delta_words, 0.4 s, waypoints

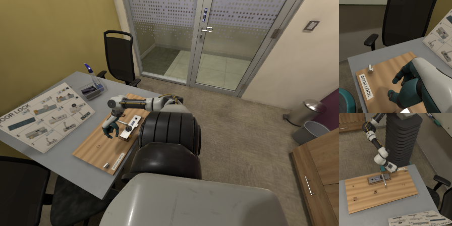R -343 647 341, 14 89 -43, -95 0 -31, 7, tips 15 31 123, 15 62 125, 6 44 74, -10 40 66, -22 39 59. Base. Head -83 51. Camera 795, 0 78 63, 100 0 0

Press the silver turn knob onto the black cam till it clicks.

R left 12 down 17 near 54 tipnear 13 cw 23 tipright 1 open 7t499495501i499505501m500500500r500500500l501500500
